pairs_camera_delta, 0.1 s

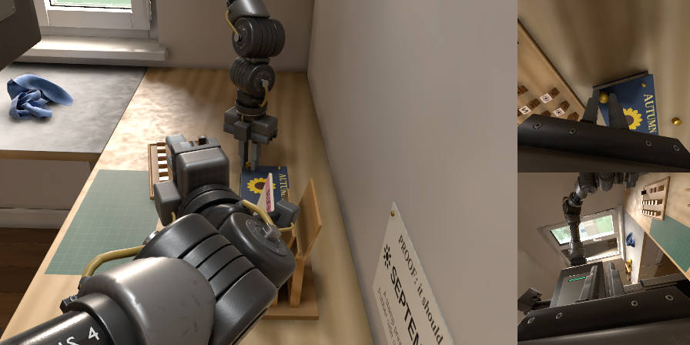R -97 -24 559, -39 -51 77, -4 84 54, 16. L -22 -23 1072, -4 84 54, 87 30 -40, 17. Base. Camera 602, 4 -84 -54

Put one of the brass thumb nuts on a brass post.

R: position x=+0 y=+0 z=+0 rotation rx=+0.0 ry=+0.0 rz=+0.0 | L: position x=+0 y=+0 z=+0 rotation rx=+0.0 ry=+0.3 rz=+0.2 grip=-17 | base forward=+0 left=+0 turn_left=+0.0
